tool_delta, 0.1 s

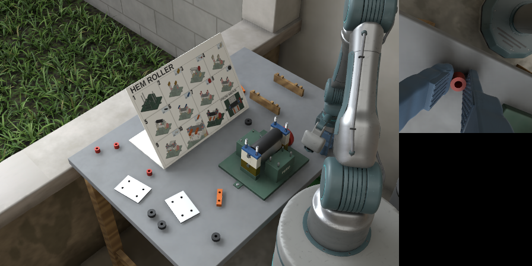R 382 1176 1056, -3 100 -5, -60 -5 -80, 17. Base. Camera 1189, -2 72 70, 100 3 0

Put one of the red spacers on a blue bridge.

R500501492500500498484 B500500500
